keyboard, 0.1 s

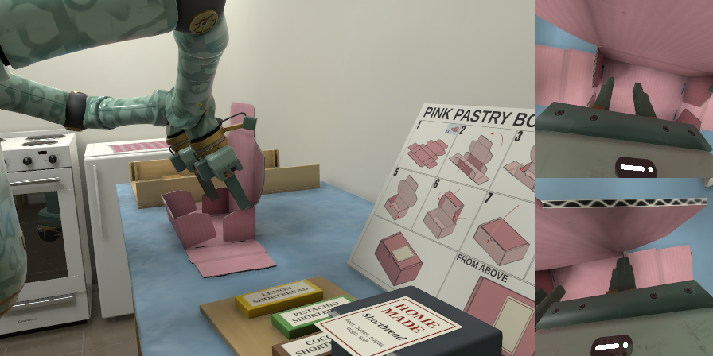R -57 234 924, 41 90 14, 34 0 -94, 0. L -136 246 1065, 37 92 12, 31 0 -95, 34. Base. Camera 317, -1 20 98, 100 4 0

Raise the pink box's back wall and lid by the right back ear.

L> a10 r2 w13 i1 l2
